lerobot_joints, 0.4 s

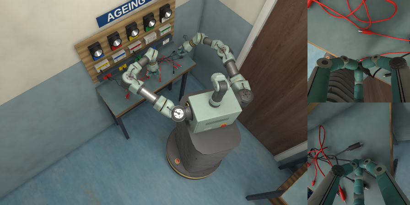R joints 93 8 -128 40 -31 56 -86, 706 -11 825, 19 62 -76, -22 -73 -65, 0, tips 0 -5 149, 5 3 148, -5 3 147. L joints 114 46 -115 102 -104 95 18, 497 269 903, 0 0 -100, 100 -7 0, 9, tips 0 16 132, 9 -5 131, -10 -6 132. Torso joints 264. Base. Camera -445 446 2298, 45 -8 -89, -24 -97 -3
{"right_j1.pos": 93.4, "right_j2.pos": 8.4, "right_j3.pos": -128.5, "right_j4.pos": 40.3, "right_j5.pos": -31.4, "right_j6.pos": 55.7, "right_j7.pos": -85.6, "right_grip.pos": 0, "right_thumb_x.pos": 0.0, "right_thumb_y.pos": -5.0, "right_thumb_z.pos": 148.8, "right_index_x.pos": 4.9, "right_index_y.pos": 3.0, "right_index_z.pos": 148.3, "right_middle_x.pos": -5.1, "right_middle_y.pos": 3.2, "right_middle_z.pos": 147.5, "left_j1.pos": 113.6, "left_j2.pos": 46.4, "left_j3.pos": -115.3, "left_j4.pos": 102.0, "left_j5.pos": -104.4, "left_j6.pos": 94.7, "left_j7.pos": 18.4, "left_grip.pos": 6, "left_thumb_x.pos": 0.0, "left_thumb_y.pos": 15.7, "left_thumb_z.pos": 131.7, "left_index_x.pos": 8.6, "left_index_y.pos": -5.1, "left_index_z.pos": 131.4, "left_middle_x.pos": -9.7, "left_middle_y.pos": -5.5, "left_middle_z.pos": 132.0, "t1.pos": 264.2, "forward.pos": 0.0, "left.pos": 0.0, "turn_left.pos": 0.0}

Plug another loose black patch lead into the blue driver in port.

{"right_j1.pos": 93.5, "right_j2.pos": 8.8, "right_j3.pos": -128.5, "right_j4.pos": 41.1, "right_j5.pos": -31.4, "right_j6.pos": 55.2, "right_j7.pos": -85.4, "right_grip.pos": 32, "right_thumb_x.pos": 0.0, "right_thumb_y.pos": 26.0, "right_thumb_z.pos": 126.4, "right_index_x.pos": -30.4, "right_index_y.pos": -17.0, "right_index_z.pos": 115.6, "right_middle_x.pos": 27.8, "right_middle_y.pos": -15.8, "right_middle_z.pos": 116.2, "left_j1.pos": 113.6, "left_j2.pos": 46.4, "left_j3.pos": -115.3, "left_j4.pos": 102.0, "left_j5.pos": -104.4, "left_j6.pos": 94.7, "left_j7.pos": 18.4, "left_grip.pos": 0, "left_thumb_x.pos": 0.0, "left_thumb_y.pos": 9.2, "left_thumb_z.pos": 128.0, "left_index_x.pos": 6.8, "left_index_y.pos": -0.5, "left_index_z.pos": 128.8, "left_middle_x.pos": -8.9, "left_middle_y.pos": -0.5, "left_middle_z.pos": 129.8, "t1.pos": 264.2, "forward.pos": 0.1, "left.pos": 0.1, "turn_left.pos": 0.0}
